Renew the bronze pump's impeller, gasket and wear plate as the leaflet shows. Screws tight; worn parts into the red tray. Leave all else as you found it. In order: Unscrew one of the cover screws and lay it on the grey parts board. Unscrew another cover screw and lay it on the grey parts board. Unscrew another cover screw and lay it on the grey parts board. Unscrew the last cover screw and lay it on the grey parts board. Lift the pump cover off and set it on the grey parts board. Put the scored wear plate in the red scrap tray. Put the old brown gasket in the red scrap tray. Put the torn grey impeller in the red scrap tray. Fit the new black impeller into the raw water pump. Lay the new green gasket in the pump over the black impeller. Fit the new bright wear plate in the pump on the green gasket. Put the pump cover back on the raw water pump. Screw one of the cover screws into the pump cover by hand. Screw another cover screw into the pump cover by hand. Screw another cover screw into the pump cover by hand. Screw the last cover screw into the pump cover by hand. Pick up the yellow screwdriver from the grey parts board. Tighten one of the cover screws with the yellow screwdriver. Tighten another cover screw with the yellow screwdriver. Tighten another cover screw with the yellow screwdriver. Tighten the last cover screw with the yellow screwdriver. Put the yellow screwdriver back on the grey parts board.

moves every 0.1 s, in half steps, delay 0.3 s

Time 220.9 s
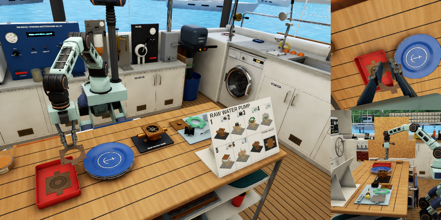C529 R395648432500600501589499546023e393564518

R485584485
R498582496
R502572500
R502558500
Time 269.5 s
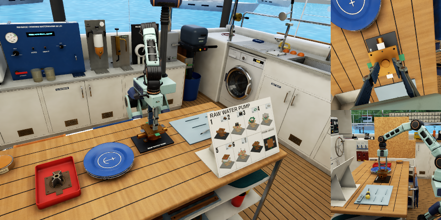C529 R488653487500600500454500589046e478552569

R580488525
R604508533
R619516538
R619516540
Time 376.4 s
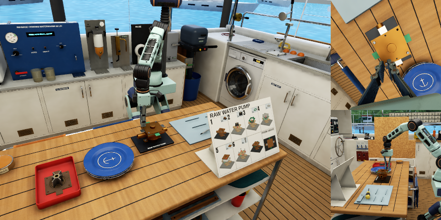C529 R474654491500600500546500411013e490550571

R500504502500382500500
R500504500500384500500
R500504500500382500500
R498504500500382500500
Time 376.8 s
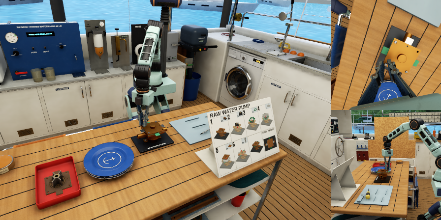C529 R475654491500600500598500479013e484549571

R498504500500382500500
R500504500500382500500
R500502500500382500500
R502502500498382500500
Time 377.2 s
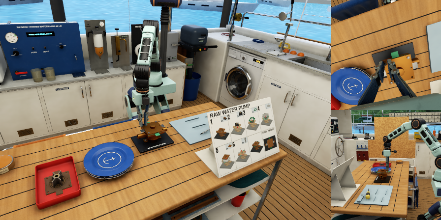C529 R475654491501600500578499562013e478549571

R502502500498382500500
R502502500500382500500
R500502500500382500500
R500502500500380500500
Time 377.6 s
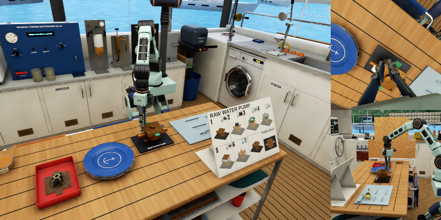C529 R475654491500600500502500600013e472549572

R500502500500380500500
R500504498500388500500
R500504500500412500500
R500504500500438500500
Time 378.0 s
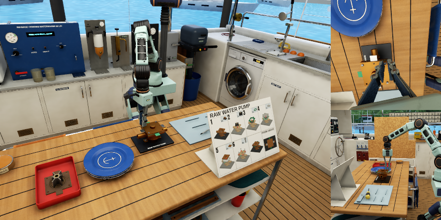C529 R475654491500600500423500564013e466551572

R500504502500452500500
R498504502500452500500e478508499
R498506502500456500500e454518499
R498504500500474500500e458518499
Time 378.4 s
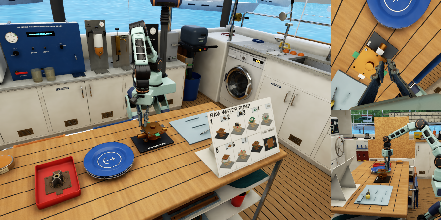C529 R475654491500600500400500510013e462552571

hold
hold
hold
R498504500500502500494
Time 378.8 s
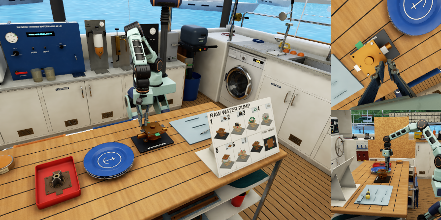C529 R475655491500600500401501484013e455555571

R498504500500502500494
R498504500500502500494
R502504500500502500491
hold
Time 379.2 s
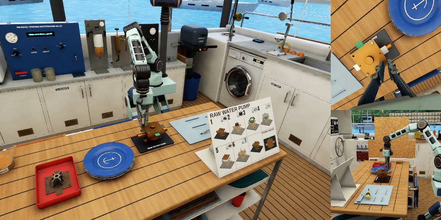C529 R475655491500600500401500484009e455555571

hold
R500504500500528500500
R502504500500574500500
R502504500500608500500
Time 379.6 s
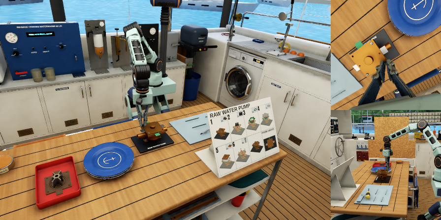C529 R475655491500600500401500484008e455555571

R500504500500622498500
R500504500500624498500
R500504500502622500500
R498504500502620500500
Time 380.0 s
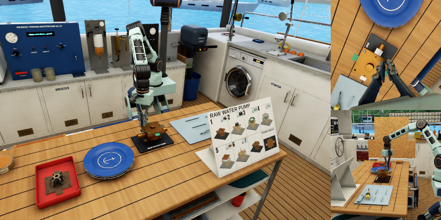C529 R475655491500600500413500549008e461552572

R498504502502622498500
R498504502500622500500
R498504502500624502500
R498506504502624500500
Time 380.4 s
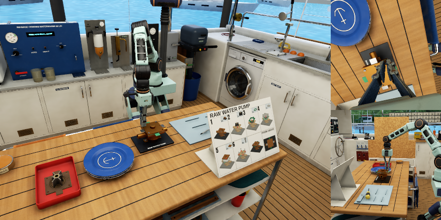C529 R475655491501600500482500598008e467551572

R498506504502624500500
R498506504502620500500
R498506506502622500500
R500506506502622500500
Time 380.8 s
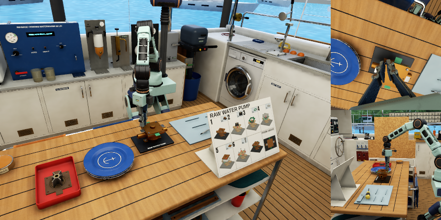C529 R475654491500600500566500575008e474550571

R500506506502622500500e524498500
R500506506502622500500
R503506508502622498500
R503506508502624498500
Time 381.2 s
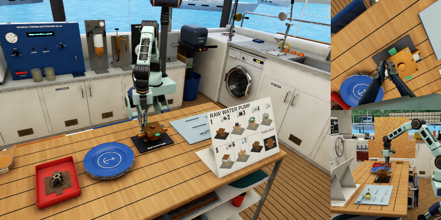C529 R474654490500600500600500496008e480549571

R504508506502622498500
R504508506502620498500
R504508506502620498500
R504508506502622500500
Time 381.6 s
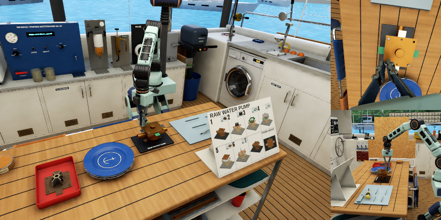C529 R474654491500600499559500420008e486549571

R506508504502624500500
R506508504500622500500
R506508504500622500500
R506508502502622498500
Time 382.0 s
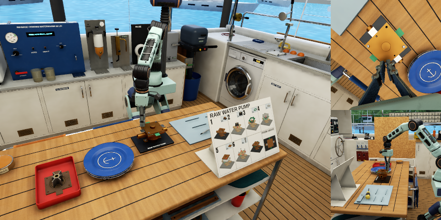C529 R474654491500600500475500403008e492551570

R504508502500622498500
R504508502500622500500
R504510502502622500500
R504510502502594500500
